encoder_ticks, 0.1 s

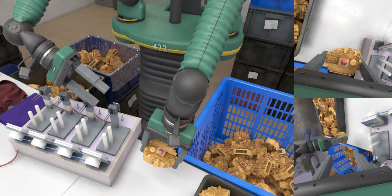R joints 10 47 5 83 53 73 -36, 563 -48 294, -4 81 -58, 2 -58 -81, 62. L joints 10 52 14 81 2 47 -3, 584 147 155, 1 -22 -98, -1 -98 22, 90. Torso joints 679. Camera 962 275 685, -71 -31 -63, -40 92 -1
2163,2580,2102,2988,2655,2877,1634,62,2161,2644,2210,2968,2067,2583,2013,90,679

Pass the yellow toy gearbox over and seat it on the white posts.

2155,2582,2106,2987,2659,2866,1639,62,2193,2639,2254,2972,2061,2593,1915,86,679
